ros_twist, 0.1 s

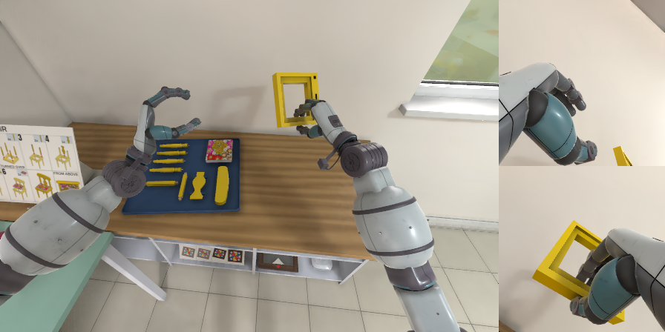R 800 -101 285, 68 46 -56, 55 18 82, 23, tips 22 35 153, 29 78 154, 6 78 154. L 675 230 383, 54 -84 7, -56 -42 -72, 57, tips 22 -19 153, 30 -96 155, 6 -96 154. Base. Head 6 46. Camera 185 8 684, 69 7 -72, 10 -99 0

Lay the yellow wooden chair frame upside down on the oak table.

right_twist: {linear: {x: -0.002, y: 0.077, z: 0.076}, angular: {x: 0.37, y: -0.51, z: 0.32}}
right_gripper: {position: 0.008}
right_thumb: {thumb_x: 0.000, thumb_y: 0.000, thumb_z: 0.000}
right_index: {index_x: 0.000, index_y: 0.000, index_z: 0.000}
right_middle: {middle_x: 0.000, middle_y: 0.000, middle_z: 0.000}
left_twist: {linear: {x: 0.080, y: -0.106, z: 0.105}, angular: {x: 0.00, y: -0.63, z: -0.44}}
left_gripper: {position: 0.057}
left_thumb: {thumb_x: 0.000, thumb_y: 0.000, thumb_z: 0.000}
left_index: {index_x: 0.000, index_y: 0.000, index_z: 0.000}
left_middle: {middle_x: 0.000, middle_y: 0.000, middle_z: 0.000}
cmd_vel: {linear: {x: 0.000, y: 0.000}, angular: {z: 0.00}}
head: {pan: 0.00, tilt: 0.00}
